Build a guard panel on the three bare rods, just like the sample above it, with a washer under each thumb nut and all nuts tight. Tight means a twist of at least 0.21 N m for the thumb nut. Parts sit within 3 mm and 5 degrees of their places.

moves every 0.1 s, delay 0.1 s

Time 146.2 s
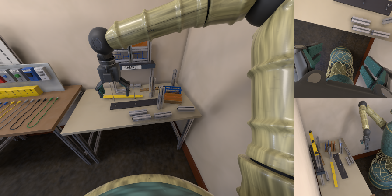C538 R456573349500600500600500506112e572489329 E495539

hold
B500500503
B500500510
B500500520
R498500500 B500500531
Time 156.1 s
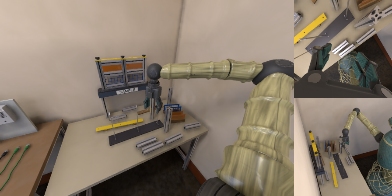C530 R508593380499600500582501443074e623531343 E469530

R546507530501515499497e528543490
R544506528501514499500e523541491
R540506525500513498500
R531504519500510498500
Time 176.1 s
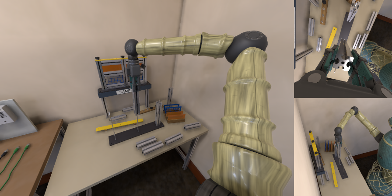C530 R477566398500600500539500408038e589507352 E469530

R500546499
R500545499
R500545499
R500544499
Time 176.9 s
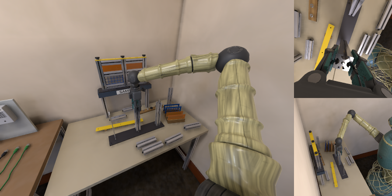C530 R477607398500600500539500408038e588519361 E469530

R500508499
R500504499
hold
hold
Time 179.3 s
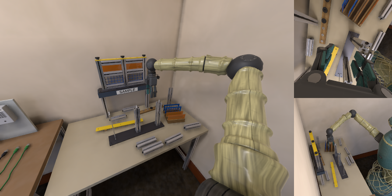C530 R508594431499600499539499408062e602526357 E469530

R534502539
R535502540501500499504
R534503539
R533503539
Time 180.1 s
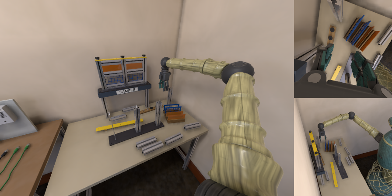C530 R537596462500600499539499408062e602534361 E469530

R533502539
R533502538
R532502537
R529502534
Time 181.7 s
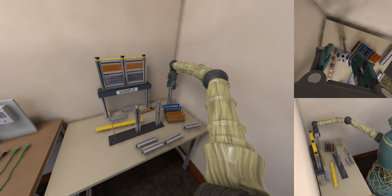C530 R564608491500600500539500408065e587545373 E469530

R499517498
R499507498
R499501499
hold
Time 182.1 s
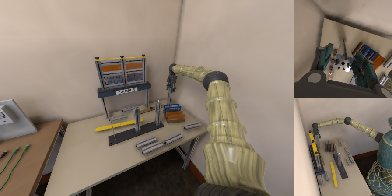C530 R563614491500600500538500408065e588548373 E469530

R498498499500500500462
hold
hold
R500500499
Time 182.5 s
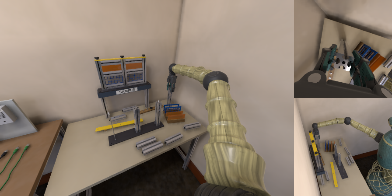C530 R563614491500600500538500408047e588548373 E469530

hold
hold
hold
hold
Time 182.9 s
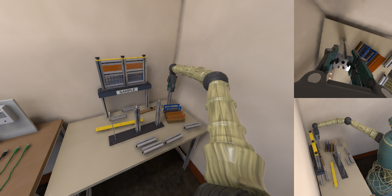C530 R564614491500600500538500408038e589548373 E469530

hold
R498488497
R494477494500502500500
R481467485500506500500
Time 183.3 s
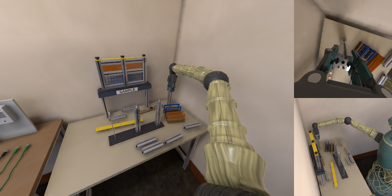C530 R563612490500600500538500408038e589547372 E469530

R468463474500510500500
R460462468500512500500
R458464467500512500500e506477488
R457465467500512500500e503479490
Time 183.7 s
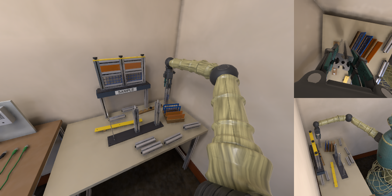C530 R548599479500600500524500403038e589538366 E469530

R457465467500513500500e502482491
R459466467500513500500e501485492
R461468468500512500500e500485493
R462469470500512501500e498485494
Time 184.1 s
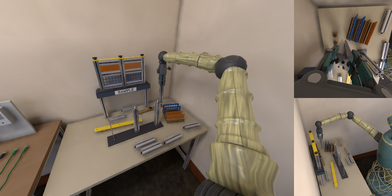C530 R532587468501600500507500400038e589527361 E469530

R463469471500513501500
R466471472500513501500
R467471473499512501500
R469472474499512501500
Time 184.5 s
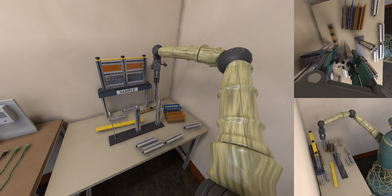C530 R517572456500600501486501401038e592519360 E469530

R468471473500513500500
R464468470500513500500
R461466468500512500500
R460467468500512500500
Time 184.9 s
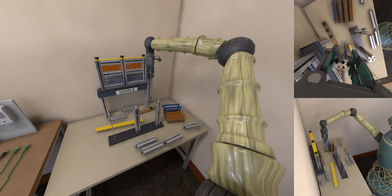C530 R501560444500600500467500406038e584510356 E469530

R462468470500512500500
R465469471500512500500
R466470471500513500500
R464469469500513500500
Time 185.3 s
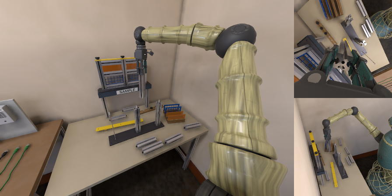C530 R486547431500600500450500413038e577501353 E469530

R462471467501512500500
R462475465501512500500e477476484
R464481463500513500500e479478484
R466489460500514500500e483480484
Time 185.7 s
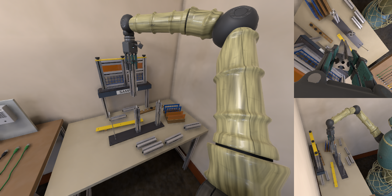C530 R471537419500600500437500423038e567491347 E469530

R466496457500513500500e485481483
R468502455500512500500e487485486
R469506455500513500500e492494495
R471508456500513500500e491496497
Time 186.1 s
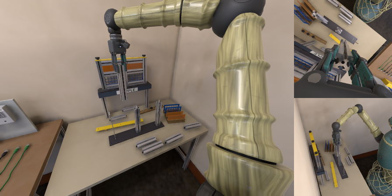C530 R454536399500600500421500439038e560483341 E469530

R471509457499512500500e490497499
R471508456499511500500e489499500
R473507459500511500500e487496497
R480506469500509500500e490499500
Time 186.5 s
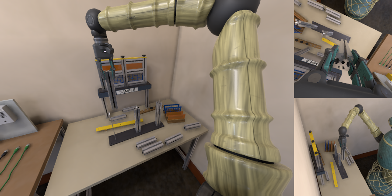C530 R443540383500600500412500453038e556482340 E469530

R487502480500505500500e495504506
R494501491499502501500e499505507
Re501503503
hold
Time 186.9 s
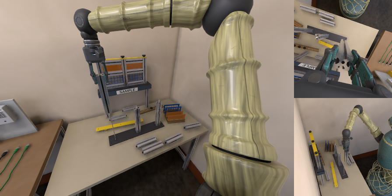C530 R436542373500600500408500461038e553482341 E469530

R499498499
R499498500
R498499505
R497499511
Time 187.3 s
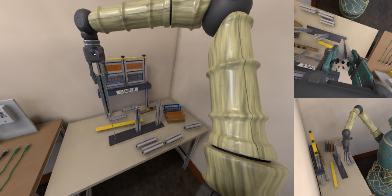C530 R436542373500600500408499461038e553482342 E469530

R495501514
R495502513
R497503508
R499503502
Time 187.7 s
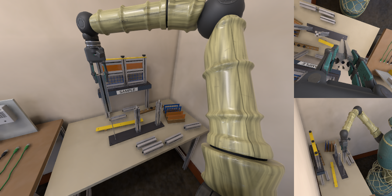C530 R434543379500600499408499461038e550484344 E469530

hold
R500499499
hold
hold
R500501500
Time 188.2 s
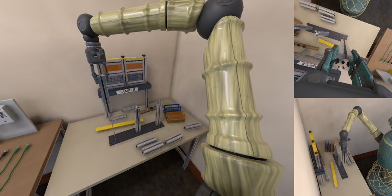C530 R434544380500600500408499461038e550484344 E469530

R500505499
R499507499
R499506500
R500503499
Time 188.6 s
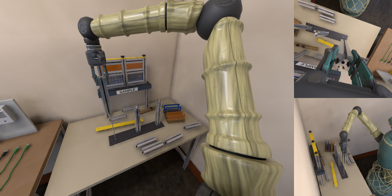C530 R434547380499600500408499461038e550485345 E469530

hold
hold
hold
R499510500500501499500
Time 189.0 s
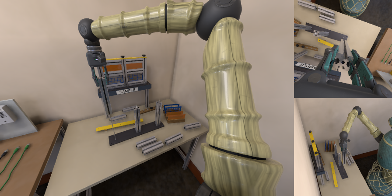C530 R434548380500600500408499461038e550485345 E469530

R498524500
R498536500
R499543499500500499500
R500546499
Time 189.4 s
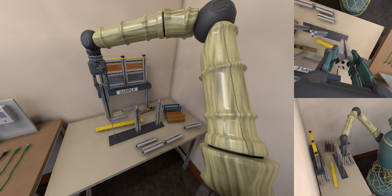C530 R434560380500600500408500462038e549487347 E469530

R499546499
R500547499
R500546500
R500546499
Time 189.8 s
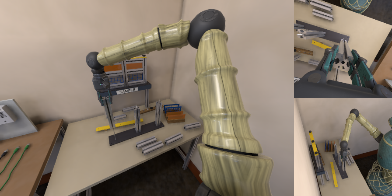C530 R433582380501600500408501462038e547492352 E469530

R500545499
R500544499
R500541499
R500530499
